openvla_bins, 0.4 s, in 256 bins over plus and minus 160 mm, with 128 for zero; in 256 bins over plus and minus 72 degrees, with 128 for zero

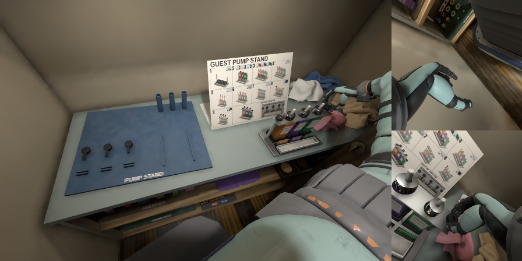R 548 -100 644, -6 63 77, -20 -77 61, 23, tips 13 21 104, 20 56 105, 5 57 105. L -314 741 492, 1 95 32, 43 29 -85, 39, tips 13 -4 104, 12 -75 105, 6 -36 62. Base. Head -31 46. Camera 1391, 5 -63 -77

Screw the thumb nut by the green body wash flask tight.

128 129 128 127 140 141 20 129 135 126 128 127 127 128 125 127 128 128 128 128 128 128 124 128 128 128 128 128 128 128 128 128 128 128 128 128 128
